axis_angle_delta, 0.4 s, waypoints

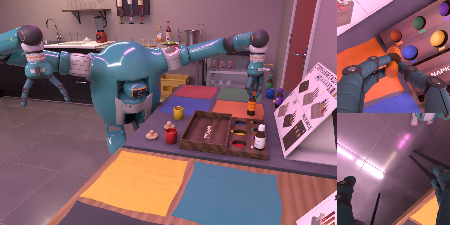R 328 -380 192, 0 0 -100, 0 100 0, 126, tips 0 -75 146, 12 74 147, -12 74 147. L 501 444 146, 0 0 -100, 34 -94 0, 11, tips 0 14 145, 12 -13 146, -12 -14 147. Base. Camera 1298 -259 485, -86 33 -38, 37 93 -2

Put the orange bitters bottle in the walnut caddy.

right position: 0.0 0.0 0.0
left position: 0.3 0.1 -0.1; rotation: 0.61 -0.34 -0.71 0.2; gripper: 0.0; thumb: 0.0 -1.4 -0.6; index: 0.0 1.0 -0.4; middle: 0.0 1.4 -0.6
